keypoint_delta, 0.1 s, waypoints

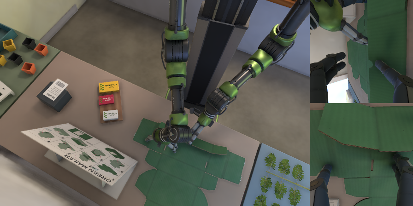R 38 1060 288, 0 100 -2, 95 0 -31, 126, tips 0 -75 145, 12 76 146, -12 75 146. L 174 995 296, -56 48 -67, 31 88 37, 64, tips 0 39 145, 12 -42 147, -12 -42 147. Base. Camera 1936, 1 90 44, 100 -1 0

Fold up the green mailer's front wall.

R499511504508500500497500507t500508503i500489504m500494502 L543489505493509513479489512t500511500i500500500m500500500 B500500500
